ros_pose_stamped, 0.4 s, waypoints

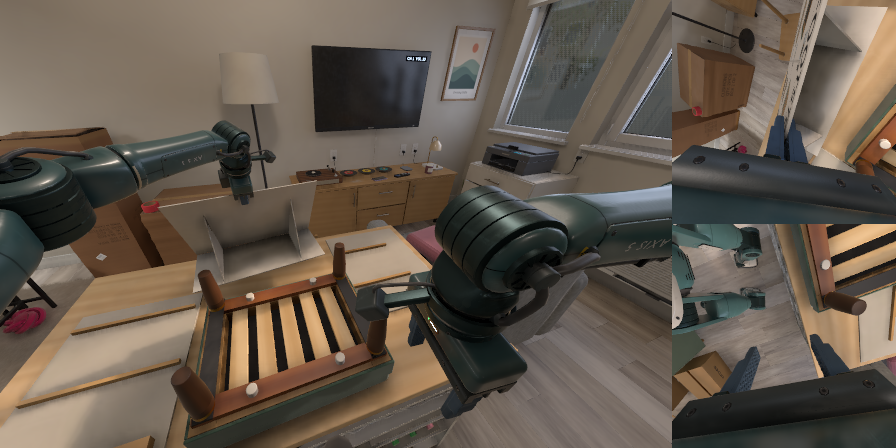R 267 -120 282, 6 -3 -100, 98 22 5, 70. L 708 271 309, 45 21 -87, -78 -37 -50, 3. Base. Camera 119 0 583, 86 1 -52, 1 -100 0
right_pose: {position: {x: 0.2670, y: -0.1198, z: 0.2817}, orientation: {x: 0.626, y: 0.779, z: 0.005, w: 0.032}}
right_gripper: {position: 0.0703}
left_pose: {position: {x: 0.7082, y: 0.2706, z: 0.3093}, orientation: {x: -0.817, y: 0.516, z: -0.138, w: 0.218}}
left_gripper: {position: 0.0029}
base: {forward: 0.0000, left: 0.0000, turn_left: 0.000}

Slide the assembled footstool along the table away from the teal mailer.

right_pose: {position: {x: 0.2714, y: -0.0759, z: 0.2354}, orientation: {x: 0.445, y: 0.891, z: 0.014, w: 0.084}}
left_pose: {position: {x: 0.6699, y: 0.4189, z: 0.3152}, orientation: {x: -0.901, y: 0.356, z: -0.093, w: 0.229}}
left_gripper: {position: 0.0044}
